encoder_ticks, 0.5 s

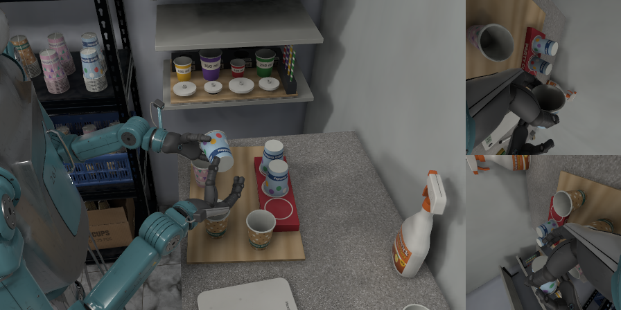R joints 3 16 -21 120 25 -33 149, 488 -71 1135, 60 68 42, 58 0 -82, 84, tips 15 -3 124, 21 96 125, 4 97 125. L joints 4 9 -25 118 19 -35 148, 488 27 1134, 59 -70 41, -58 0 82, 57, tips 15 -9 124, 21 -82 125, 4 -82 126. Torso joints 437. Base. Camera 263 -729 1812, 25 70 -67, 94 -33 1
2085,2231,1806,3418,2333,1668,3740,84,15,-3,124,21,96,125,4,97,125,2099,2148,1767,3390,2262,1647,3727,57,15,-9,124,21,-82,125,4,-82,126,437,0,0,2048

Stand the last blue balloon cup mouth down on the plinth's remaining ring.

2098,2145,1774,3397,2262,1635,3723,55,16,14,124,21,80,125,4,83,125,2099,2148,1767,3390,2262,1646,3727,42,15,-13,124,21,-80,125,4,-81,125,437,0,0,2048
